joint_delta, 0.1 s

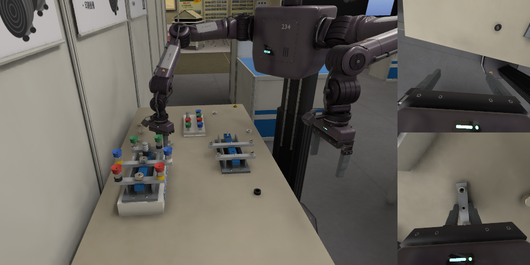R joints 87 37 -127 72 -52 8 -63, 535 -292 19, 0 0 -100, 22 -98 0, 24. L joints 123 69 -134 106 -74 7 92, 436 383 190, 0 0 -100, -52 -86 0, 110. Torso joints 815. Base. Camera 1149 624 609, -61 -66 -44, -73 68 -2

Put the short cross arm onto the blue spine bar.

R500500500500500500500476 B500500500
